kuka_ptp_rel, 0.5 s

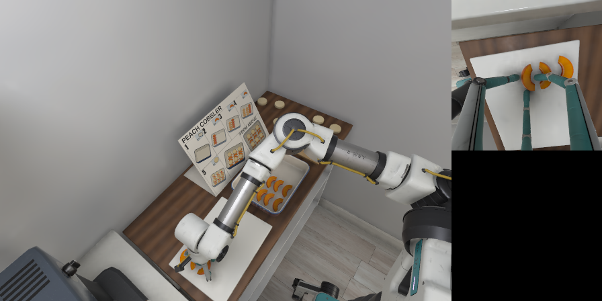R joints 106 1 -116 89 105 -65 128, 557 131 24, 0 0 -100, 70 -72 0, 38, tips 0 -25 199, 22 13 199, -22 12 199. Torso joints 343. Base. Camera 301 315 989, 36 -53 -77, -87 -48 -7

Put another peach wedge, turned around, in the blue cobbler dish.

PTP_REL {A1 -0.02, A2 -0.01, A3 0.00, A4 -0.05, A5 0.02, A6 -0.01, A7 -0.04}
GRIP(13.7)
SET_thumb({thumb_x 0.0, thumb_y 5.7, thumb_z -0.2})
SET_index({index_x -5.3, index_y -3.2, index_z -0.4})
SET_middle({middle_x 7.9, middle_y -4.1, middle_z -0.6})
